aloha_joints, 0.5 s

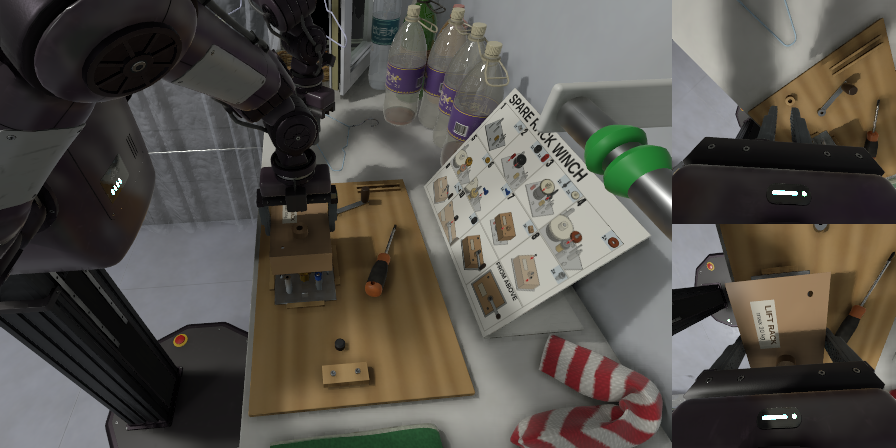R joints 134 5 -125 113 -46 30 -73, 387 9 138, 0 0 -100, 100 0 0, 104. L joints 141 53 -139 121 -72 21 18, 415 271 155, 0 0 -100, 76 -65 0, 19. Torso joints 723. Base. Camera 411 -460 626, 6 69 -72, 100 -9 0
[2.467, 0.933, -2.429, 2.107, -1.249, 0.374, 0.312, 0.17, 2.345, 0.079, -2.173, 1.973, -0.801, 0.520, -1.279, 0.94, 0.723, 0.000, 0.000, 0.000]

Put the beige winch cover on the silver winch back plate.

[2.467, 0.933, -2.429, 2.107, -1.249, 0.373, 0.312, 0.17, 2.319, 0.068, -2.187, 1.969, -0.793, 0.491, -1.279, 0.85, 0.723, 0.000, 0.000, 0.000]
